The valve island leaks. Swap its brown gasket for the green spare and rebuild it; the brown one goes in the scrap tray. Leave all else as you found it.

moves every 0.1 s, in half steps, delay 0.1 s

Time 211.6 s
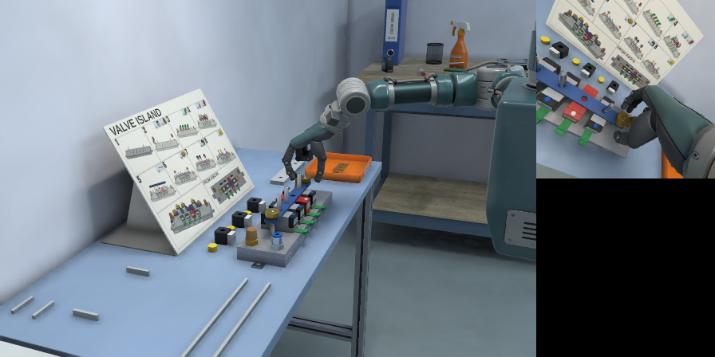C521 R521621574500600500406500534043t515517625i523575625m507576625r490540566l479539560e626565565

hold
Rt500501500
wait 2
R492498518t500504500i500496501m500496500
R486498533t500505499i500499500m500497499r500500499l500500499
R487498512t500502500i500499500m500498500r499500500l501500500
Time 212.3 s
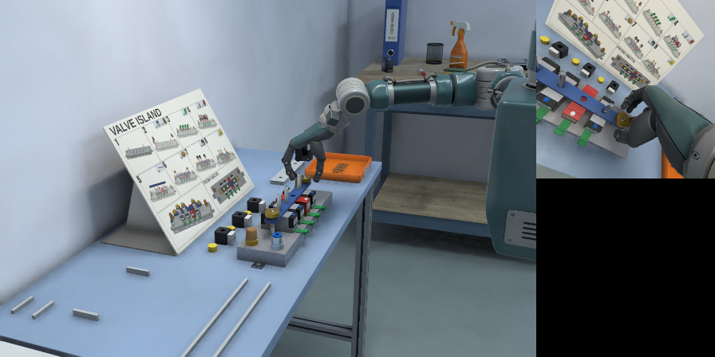C521 R520621577500600500406500534038t515520625i523573626m507574625r490540566l479539560e625566565

R490498478t500504500i500498500m500499500r499500500l501500500
R488496460t502509499i500495500m500497500r500500499l500500499
R484498455t504515497i500493499m500494498r501500497l500500497
R505498455t505504500i500501500m500499500r501500500l500500501
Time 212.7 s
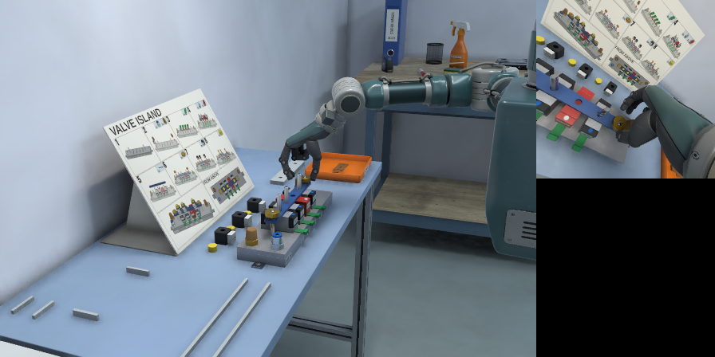C521 R518621574501600500406500534037t511518625i523570625m507571625r490540565l479539559e623566565

R528498466t505504500m500502501l500500501
R539500498
R530498529t500498500i500501500
R523500548
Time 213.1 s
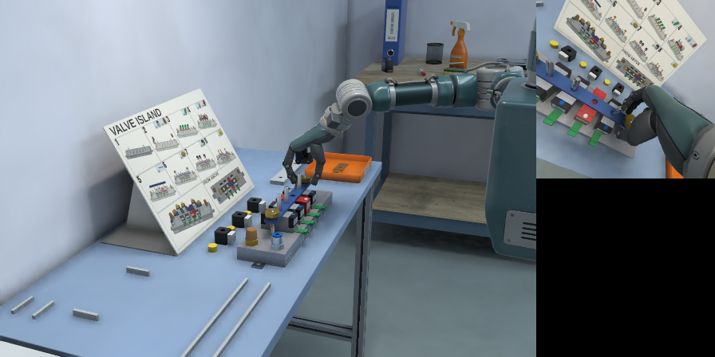C521 R522621570500600500406500534035t516523625i523572625m507575626r491540566l479539559e628565564

R517500549t499499500m499494498
R491500535
R465498515i499495500m500499500e458502507
R462498487i500498500
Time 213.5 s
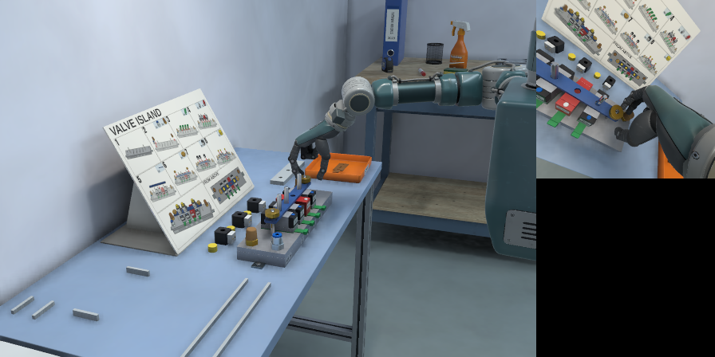C521 R522621579500600500406500534034t515522624i524572625m506571625r491540566l479539559e626565565

R479498466
R487498458
R486498454
R506498457t506505500i500501500
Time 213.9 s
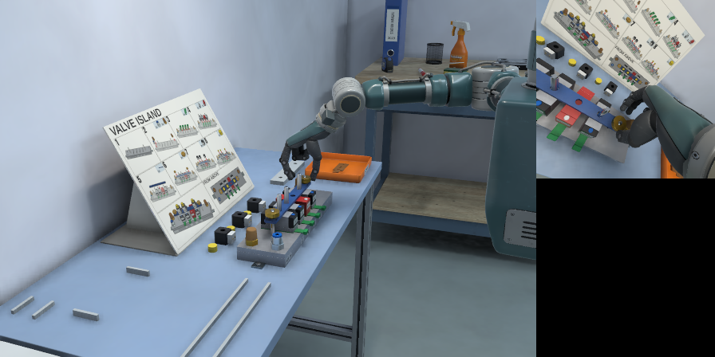C521 R518621574500600500406500534038t511517625i524571625m507571625r491540566l479539559e623566565

R531500467t505507499
R541500498t501502500
R530498529
R523500548t499499500
